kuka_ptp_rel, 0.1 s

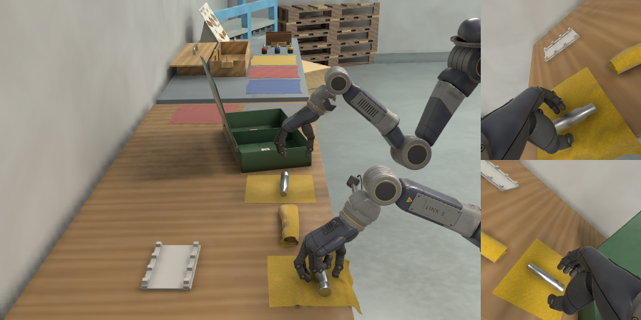R joints -23 42 16 92 -15 -95 1, 575 -116 952, -1 0 -100, 100 0 -1, 50, tips 15 14 124, 21 79 126, 4 79 125, -12 80 122, -28 81 109. L joints 57 34 -50 94 23 -78 7, 535 346 861, 0 0 -100, -99 -15 0, 45, tips 15 -17 125, 24 -77 125, 7 -77 125, -10 -40 66, -21 -40 59. Torso joints 564. Base. Camera 621 1350 1542, 7 -92 -38, -100 -6 -4

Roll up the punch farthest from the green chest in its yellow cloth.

R: GRIP(50.0)
L: PTP_REL {A1 0.22, A2 0.08, A3 0.35, A4 0.99, A5 0.31, A6 -0.18, A7 -0.24}
L: GRIP(45.4)
